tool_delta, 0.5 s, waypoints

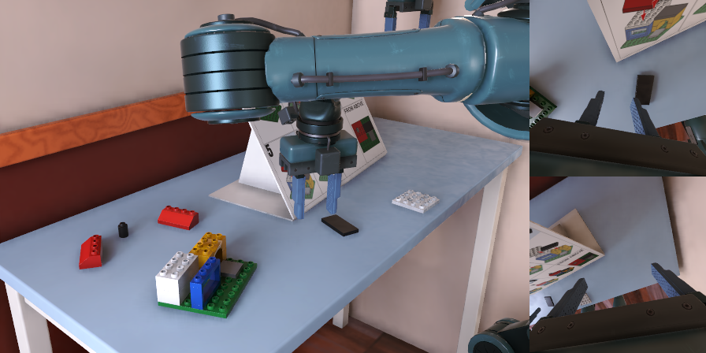R 320 168 1215, 0 100 -1, 77 1 64, 110. L 81 363 766, 0 100 5, 95 -1 31, 46. Base. Camera 414, 0 37 93, 100 0 0

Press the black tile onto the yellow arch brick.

R500500500499501500500 L514552512502494479500 B500500500
